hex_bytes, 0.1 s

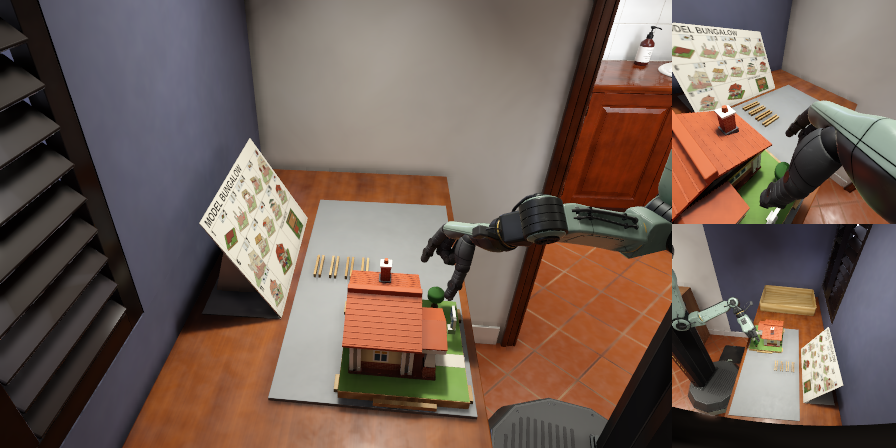R 210 656 764, -40 91 -9, -26 -2 96, 69, tips 19 -3 149, 19 116 150, 8 53 89, -13 48 80. Base. Camera 809, -1 57 82, 100 1 0

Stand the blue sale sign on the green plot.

82E88C7F88597CA7344CB8007DA7F47FF8297F3800800800800800800800800800
